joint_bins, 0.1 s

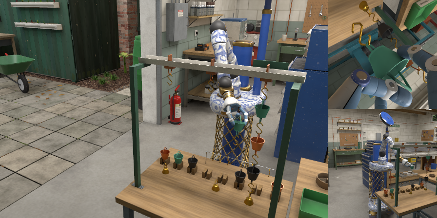R joints 19 30 34 130 -26 -25 -18, 553 197 350, 62 51 -59, 31 54 79, 48, tips 0 29 102, 32 14 149, -31 13 149. Torso joints 571. Base. Camera 1788 507 910, -80 -47 -37, -51 86 0

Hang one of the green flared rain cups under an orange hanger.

126 117 126 125 140 136 133 59 128 128 128 128 128 128 128 128 128 128 128 128 128
